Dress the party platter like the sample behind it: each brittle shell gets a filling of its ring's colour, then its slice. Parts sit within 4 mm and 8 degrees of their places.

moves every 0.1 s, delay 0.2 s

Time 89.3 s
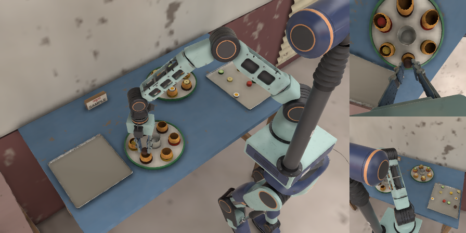C549 R463787461501600500599499485026e535669477

hold
R501506501
R502512500
R502513500
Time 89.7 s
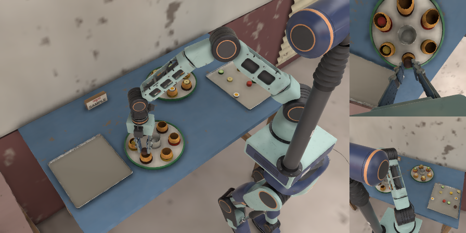C549 R463787461500600500599500485026e536669477

R502510499
R502506500
R500504500
R499501500500500501500
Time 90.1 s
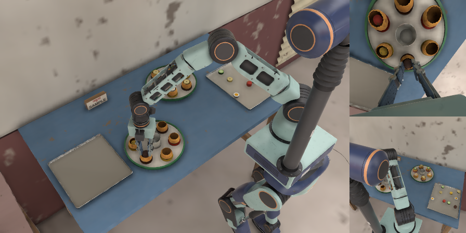C549 R464792461501600500599499485026e534671477

R500501500500500501503
R500501500500500500500
R500500500
R501493500
